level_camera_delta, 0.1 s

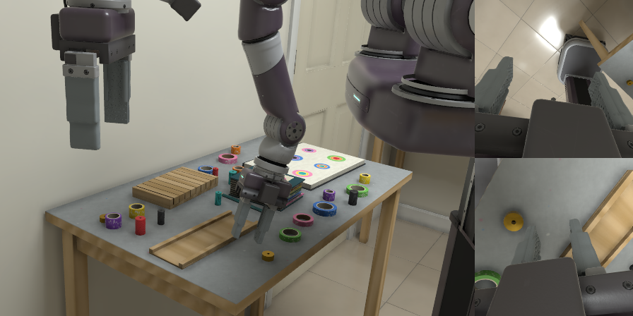R 50 467 918, -25 95 -17, -94 -28 -18, 38. L -138 154 546, 0 100 0, 8 0 100, 94. Base. Camera 515, 2 32 95, 100 -6 0

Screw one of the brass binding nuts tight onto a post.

R519504491509513483500 L500500500500500500500 B500500500
